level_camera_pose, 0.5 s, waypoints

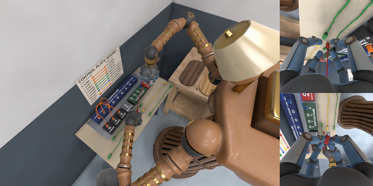R 59 849 645, 0 100 0, 17 0 -99, 13, tips 0 -16 176, 14 8 176, 1 17 175, -13 -8 174. L -45 1142 482, 10 86 50, -81 36 -46, 43, tips 0 31 179, 31 0 179, 0 -31 179, -31 0 179. Base. Camera 1221, -1 84 54, 100 1 0
R515712411500600500517500401013t500500500i500500500m500500500r500500500 L489786371510586550419536454043t500500500i500500500m500500500r500500500 B500500500

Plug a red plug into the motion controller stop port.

R515712411500600500517500401000t502527479i464472468m491464472r531528474 L490796388503587550425535444043i499500500
